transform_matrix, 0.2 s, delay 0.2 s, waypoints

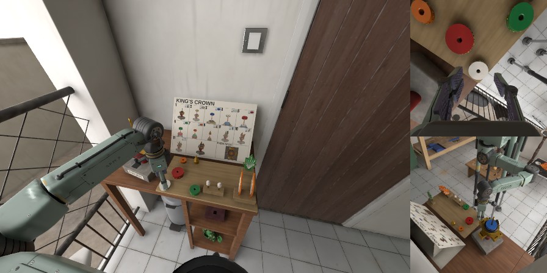R 591 211 65, 0 0 -100, -87 -50 0, 62. Camera 242 7 567, 79 7 -61, 8 -100 0
matrix: 0.496 -0.868 -0.001 0.591 -0.869 -0.496 -0.001 0.211 0.000 0.002 -1.000 0.065; gripper: 0.062

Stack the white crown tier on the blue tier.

matrix: 0.498 -0.867 -0.002 0.591 -0.867 -0.498 -0.001 0.211 0.000 0.003 -1.000 0.057
